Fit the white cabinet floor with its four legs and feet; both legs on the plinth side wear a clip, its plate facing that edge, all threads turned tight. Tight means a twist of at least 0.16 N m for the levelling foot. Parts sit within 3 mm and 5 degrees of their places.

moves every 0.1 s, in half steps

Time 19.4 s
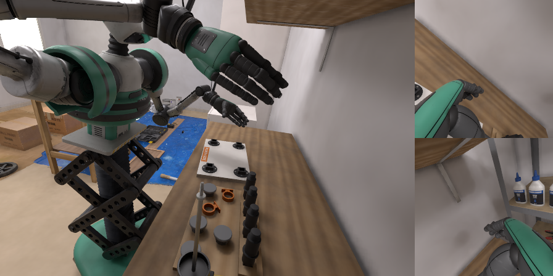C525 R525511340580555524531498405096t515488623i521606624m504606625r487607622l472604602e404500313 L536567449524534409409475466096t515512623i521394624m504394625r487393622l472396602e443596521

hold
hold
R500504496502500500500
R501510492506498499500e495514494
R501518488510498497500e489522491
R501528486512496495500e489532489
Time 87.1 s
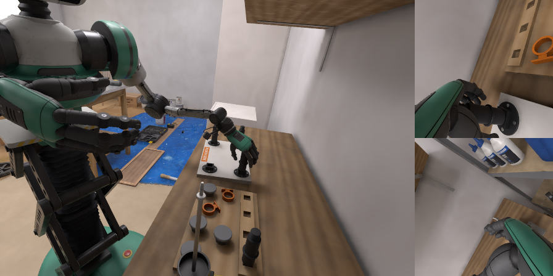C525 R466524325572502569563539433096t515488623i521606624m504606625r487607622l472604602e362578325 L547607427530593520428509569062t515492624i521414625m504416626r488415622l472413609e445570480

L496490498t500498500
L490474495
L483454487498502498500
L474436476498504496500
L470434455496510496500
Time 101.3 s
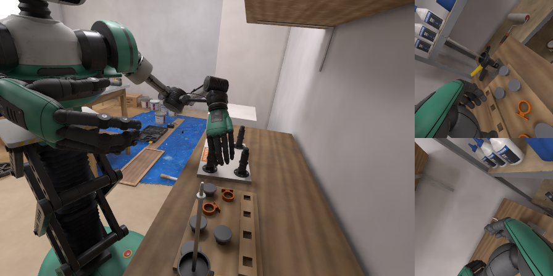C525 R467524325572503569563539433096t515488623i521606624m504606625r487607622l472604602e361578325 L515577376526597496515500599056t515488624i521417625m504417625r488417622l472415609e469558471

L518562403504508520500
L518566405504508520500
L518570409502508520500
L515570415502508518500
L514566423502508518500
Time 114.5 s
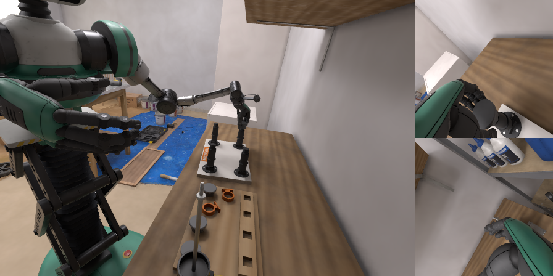C525 R467524325572503569563539433096t515488623i521606624m504606625r487607622l472604602e361578325 L554590492501600499449500414048t515485625i521422625m504422625r488421622l472419609e459563479

L498500500500414504500
L498498498502436504500
L498500498502464502500
hold
hold
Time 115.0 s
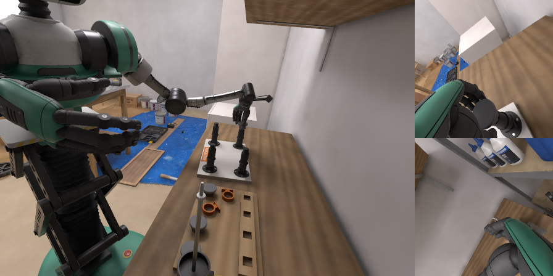C525 R467524325572502569563539433096t515488623i521606624m504606625r487607622l472604602e361578325 L554590492501600500496500400048t515485625i521422625m504422625r488421622l472419609e469559470

hold
L500498500500502502500t500496500i500503500m500502500r500503500l500503500
Lt500494500i500505500m500504500r500506500l500505500
L500500500500502502500m500504500l500505500
Lt500495499i500504500m500504500r500506500l500505500
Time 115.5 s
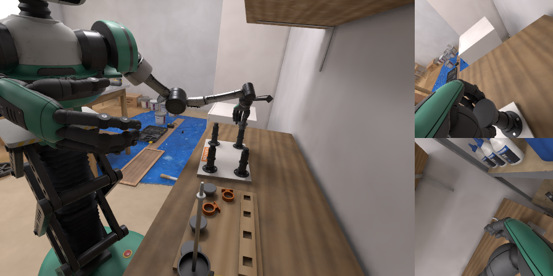C525 R467524325572502569563539433096t515488623i521606624m504606625r487607622l472604602e361578325 L554590492500600500495500400040t515480625i521426625m504425625r488426622l472424609e469559470

L500500500500504500500t500500499i500499500m500504500r500506500l500505500
Lt500501500m500504500r500506500l500505500
L500500500500504500500m500504500r500506500l500505500
L500500500500504500500m500504500r500506500l500505500
L500500500500506500500m500504500r500506500l500505500
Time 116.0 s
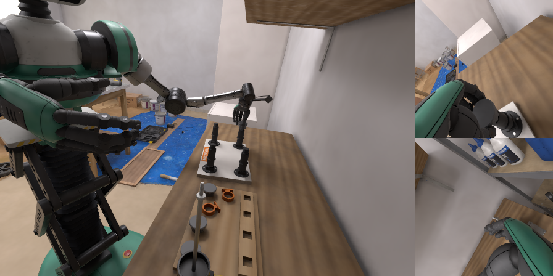C525 R467524325572502569563539433096t515488623i521606624m504606625r487607622l472604602e361578325 L554590492499600500491500400038t515481624i521425625m504431625r488436622l472432609e469559470

L500502500500512500500t500499500m500499500r500503500l500503500
L500502502500528500500t501493499i500502500m500499500r500495499l500497500
L500504502500546500500t501490499i500504500m500501500
L500502502498570500500r500495500
L500502500498588500500t500494499i500505499m500504499r500500501l500501500e437512557
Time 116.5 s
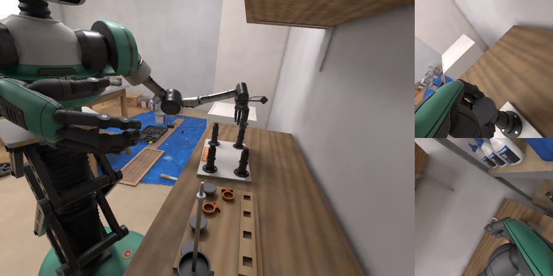C525 R467524325572502569563539433096t515488623i521606624m504606625r487607622l472604602e361578325 L554591492499600500458499409032t516476624i521426625m504431625r488433621l472431609e462562476

L502502500500598498500t499493499i500506499m500504499r500501500
L502502500500600498500t499492498i500507499m500505499
L502502500498598500500t500490498
L502502500498598500500t500488497i499508499
L502502500498598500500t500487497m501505499
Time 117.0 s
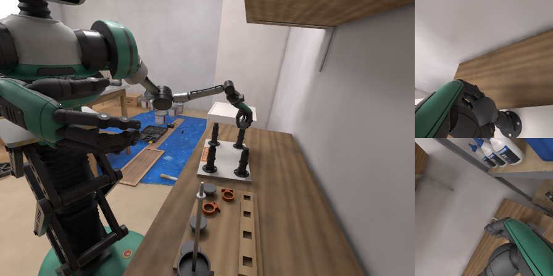C525 R466524325572502569563539433096t515488623i521606624m504606625r487607622l472604602e361578325 L555591492499600500403499476030t516475624i521427625m504432625r488434621l472432609e449561489

L502502500498598500500t500486496i500509498m501505498
L502502500498598500500t500487497
L500504498498598500500
L500504498498598500500
L500504498498596500500
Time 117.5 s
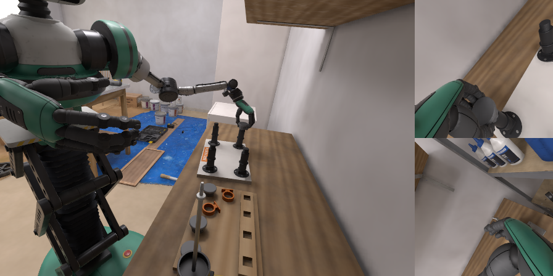C525 R466524325572502569563539433096t515488623i521606624m504606625r487607622l472604602e361578325 L555591492499600500421499561029t515474624i522427625m504433625r488434621l472432609e458550493

L500504500498582500500
L500502500498562500500
L498502502500536500500
hold
hold
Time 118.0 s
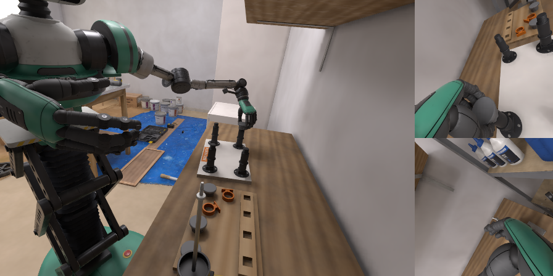C525 R467524325572502569563539433096t515488623i521606624m504606625r487607622l472604602e361578325 L555591492500600500457500590029t515474624i522427625m504433625r488434621l472432609e471539488

hold
L500502500500498500500t500490498i499506499m500504499
L500502500500496500500t500497500i500502500m500501500
L500502500500492500500t500501500i500499500m500499500l500499500
L500502500500488500500t500501500i500499500m500499500r500498500l500498500
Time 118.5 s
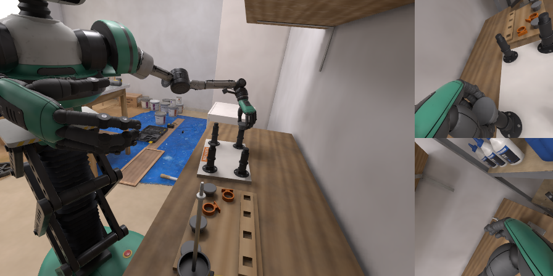C525 R467524325572502569563539433096t515488623i521606624m504606625r487607622l472604602e361578325 L555591492500600499455500589031t515476624i522426625m504432625r488434621l472432609e470540489

L500502498500478500500t500501500i500498500m500498500r500497500l500497500
L500500498502464500500t500502500i500498500m500497500r500497500l500497500
L500500498502438502500t501506500i500494500m500493500r500493500l500493500
L500496500500412502500t500507500m500492500r500490500l500490500
L498496500500402500500i500497500
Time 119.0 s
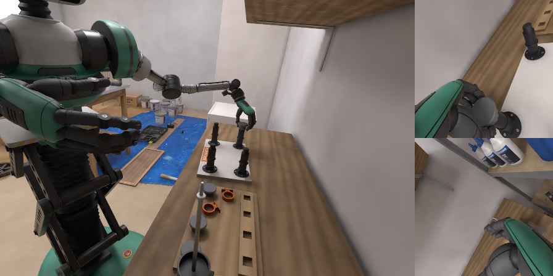C525 R467524325572503569563539433096t515488623i521606624m504606625r487607622l472604602e361578325 L555592492498600500420499560044t515481624i522421625m504425625r488426621l472423609e457550494

L498494500500402498500t500503500i499501500e442548501
L498496498500402500500
L500496498500402500500
L500496498500400500500
L500496498500396500500
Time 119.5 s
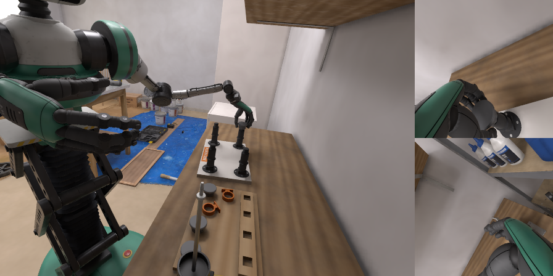C525 R467524325572503569563539433096t515488623i521606624m504606625r487607622l472604602e361578325 L555591492500600499403500474047t515484624i521422625m504422625r488422621l472420609e448559492

L500498498500394502500
L500500498500392502500
L500500498502392502500
L500498498502396504500
L502498498502414504500
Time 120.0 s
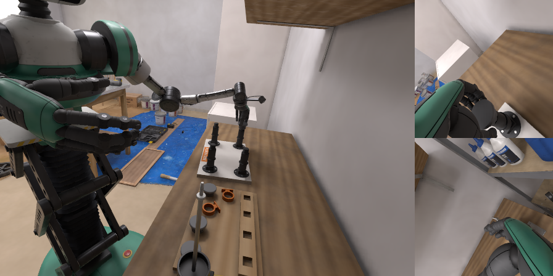C525 R467524325572503569563539433096t515488623i521606624m504606625r487607622l472604602e361578325 L555590492500600499466500406047t515484624i521422625m504422625r488422621l472419609e463560479

L500498498500436502500
L498498498500464502500
hold
hold
L500498500500500500500
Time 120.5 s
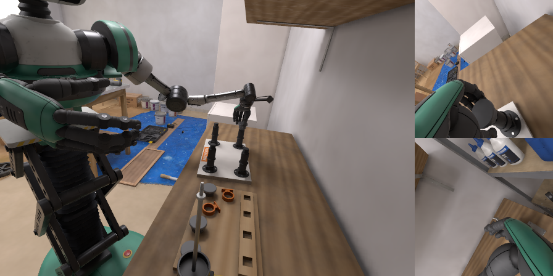C525 R466524325572502569563539433096t515488623i521606624m504606625r487607622l472604602e361578325 L555590492500600500496500400047t515484624i521422625m504422625r488422621l472419609e470557472

hold
L500500500t500497500i500502500m500502500r500503500l501502500
Lt500495500i500505500m500504500r500505500l501504500
L500500500500502500500m500504500l500504500
L500500500500504500500t500496500i500504500m500504500r500505500l500504500
Lt500497500i500504500m500504500r500505500l500504500
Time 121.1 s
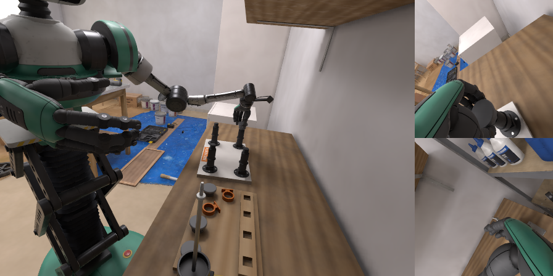C525 R467524325572502569563539433096t515488623i521606624m504606625r487607622l472604602e361578325 L555590492500600500495500400038t515480624i521426625m504427625r488427621l472424609e470557472

L500500500500502500500t500502500i500499500m500504500r500505500l500505500
L500500500500504500500m500504500r500505500l500504500
Lt500497500i500501500m500499500r500502500l500503500
L500500500500504500500t500489499i500505500m500499500l500502500
L500500500500506498500t500488499m500500499
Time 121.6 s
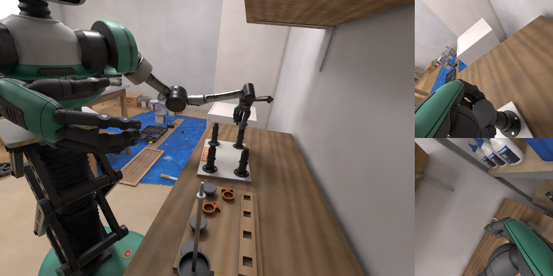C525 R467524325572502569563539433096t515488623i521606624m504606625r487607622l472604602e361578325 L555590492500600500492500400036t515479624i521427625m504428625r488433621l473430609e469557473

L500502500500512498500t500493499m500502499
L500502500500528500500t500494499i500506499m500504499
L498504502500546500500t500492498i500507498
L498504502500570500500t500491498i500508498
L498504502500590500500t501489498i500507499
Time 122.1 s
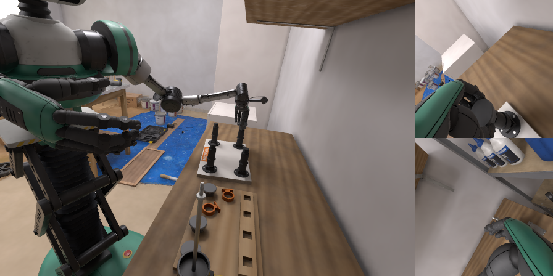C525 R466524325572502569563539433096t515488623i521606624m504606625r487607622l472604602e361578325 L555591492500600500459500409033t515476624i521428625m504429625r488432621l472430609e461560479

L500504502500600500500t501487497i500508499m501504499e435502561
L500504500500602500500
L500504500500600500500t500486497i500510498m500506499r500501500l500501500
L500504502498600500500m500506499
L500504502498600500500
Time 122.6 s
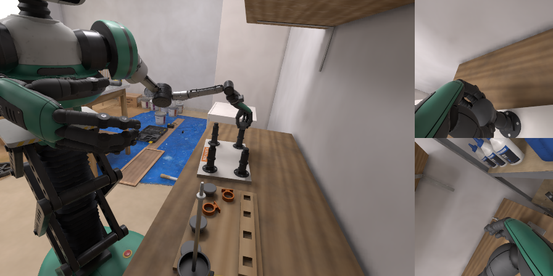C525 R466524325572502569563539433096t515488623i521606624m504606625r487607622l472604602e361578325 L555591492499600501403499477032t516475624i521428625m504429625r488433621l472431609e449559492

L502504502498598500500
L502504502498596500500
L500506502498596500500
L500506500498596500500
L500506500500596500500
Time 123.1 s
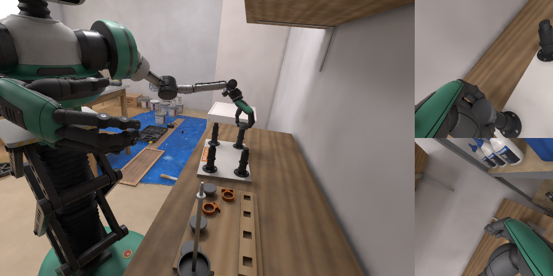C525 R466524325572502569563539433096t515488623i521606624m504606625r487607622l472604602e361578325 L555591492500600500420500560032t516476624i521428625m504430625r488433621l472431609e456549495

L500506500500582500500
L500506502498562500500
L498504502498536502500
L498504502
hold
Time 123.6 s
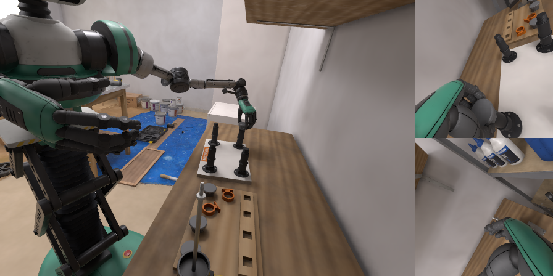C525 R467524325572502569563539433096t515488623i521606624m504606625r487607622l472604602e361578325 L555591492500600500457500590031t516476624i521428625m504430625r488433621l472431609e470539490

hold
L498504500500498500500t500490498i499507499m500504499
L500504500500496500500t500497500i500502500m500501500
L500504500502492502500t500501500i500499500m500499500r500499500l500499500
L500504500502488502500t500501500i500499500m500499500r500498500l500498500
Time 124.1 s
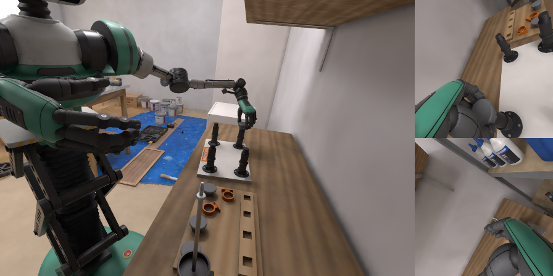C525 R466524325572502569563539433096t515488623i521606624m504606625r487607622l472604602e361578325 L555591492501600500454500589034t516477624i521427625m504429625r488433621l472431609e469540491

L498504500500478502500t500501500i500498500m500498500r500497500l500497500
L500504498500464502500t500502500i500498500m500497500r500497500l500497500
L500502498500436502500t500505500i500495500m500494500r500494500l500494500
L498496500500412500500t500506500i500497500r500491500l500491500
L496494500500402498500i500498500
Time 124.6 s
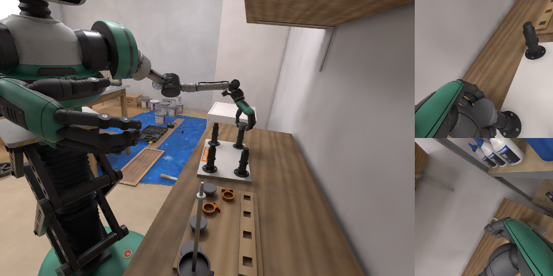C525 R467524325572503569563539433096t515488623i521606624m504606625r487607622l472604602e361578325 L555592492499600501420499560044t515482624i521423625m504423625r488426622l472423610e456548496

L498494498500404498500i500499500
L500494498498406500500
L500496498498404500500e485526487
L500498498500400500500
L500496498500396500500
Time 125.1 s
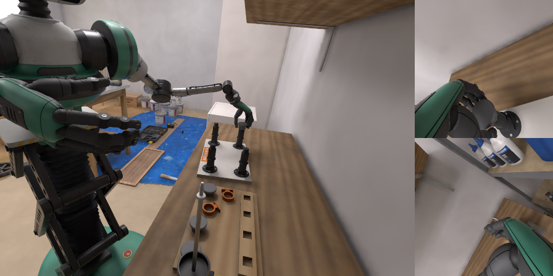C525 R467524325572503569563539433096t515488623i521606624m504606625r487607622l472604602e361578325 L554591492500600500403500476047t515484624i521422625m504422625r488422621l472419609e448556495

L500498498500394502500
L500498498500392502500
L502498500500390502500
L500500500500394502500
L500498498502412502500
